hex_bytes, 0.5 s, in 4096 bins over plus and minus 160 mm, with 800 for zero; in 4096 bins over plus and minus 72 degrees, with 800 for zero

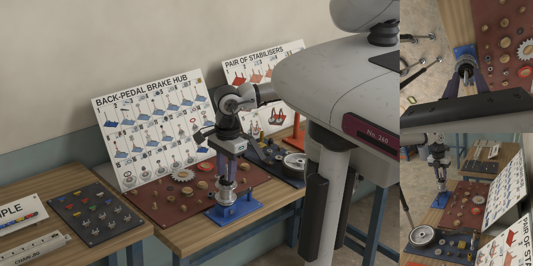R 77 817 1305, 0 100 0, -62 0 78, 33. Camera 948, 0 47 88, 100 -1 0

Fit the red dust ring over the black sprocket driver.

7159E65678008008006E6
